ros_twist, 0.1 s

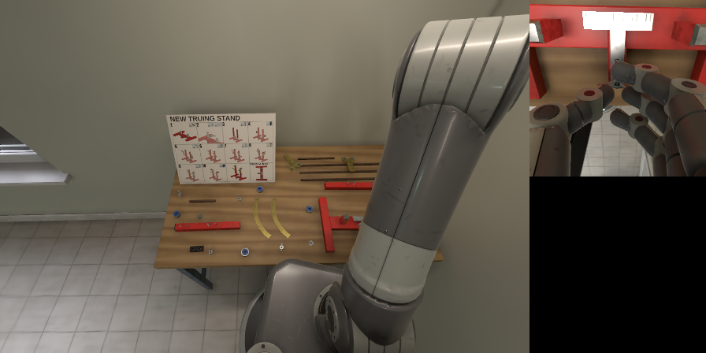R 357 -141 91, 0 0 -100, 18 -98 0, 7, tips 0 -16 176, 30 1 172, 0 15 178, -30 2 172. Base. Camera 9 172 860, 54 12 -83, 22 -98 0

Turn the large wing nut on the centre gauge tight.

twist: {linear: {x: 0.005, y: 0.001, z: -0.014}, angular: {x: -0.01, y: 0.00, z: 2.18}}
gripper: {position: 0.008}
thumb: {thumb_x: 0.000, thumb_y: 0.000, thumb_z: 0.000}
index: {index_x: 0.000, index_y: 0.000, index_z: 0.000}
middle: {middle_x: 0.000, middle_y: 0.000, middle_z: 0.000}
ring: {ring_x: 0.000, ring_y: 0.000, ring_z: 0.000}
cmd_vel: {linear: {x: 0.000, y: 0.000}, angular: {z: 0.00}}
